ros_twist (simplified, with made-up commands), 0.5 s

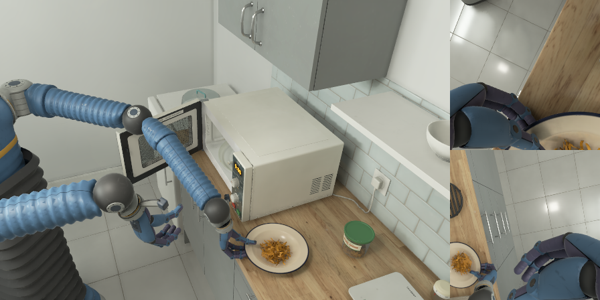R 926 -107 1315, 25 86 -44, 1 -45 -89, 46, tips 15 11 144, 23 72 143, 5 72 142, -10 73 138. L 1049 184 951, 74 38 -56, 50 25 83, 29, tips 15 -20 144, 23 -63 142, 6 -64 142, -10 -65 137. Camera 1308 -730 2054, -30 76 -58, 93 37 1

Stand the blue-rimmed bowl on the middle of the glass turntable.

right_twist: {linear: {x: 0.000, y: 0.000, z: 0.000}, angular: {x: 0.00, y: 0.00, z: 0.00}}
right_gripper: {position: 0.046}
right_thumb: {thumb_x: 0.000, thumb_y: 0.000, thumb_z: 0.000}
right_index: {index_x: 0.000, index_y: 0.000, index_z: 0.000}
right_middle: {middle_x: 0.000, middle_y: 0.000, middle_z: 0.000}
right_ring: {ring_x: 0.000, ring_y: 0.000, ring_z: 0.000}
left_twist: {linear: {x: 0.000, y: 0.000, z: 0.000}, angular: {x: 0.00, y: 0.00, z: 0.00}}
left_gripper: {position: 0.019}
left_thumb: {thumb_x: 0.000, thumb_y: -0.011, thumb_z: 0.000}
left_index: {index_x: -0.001, index_y: 0.010, index_z: 0.000}
left_middle: {middle_x: 0.000, middle_y: 0.012, middle_z: 0.002}
left_ring: {ring_x: 0.000, ring_y: 0.011, ring_z: 0.000}
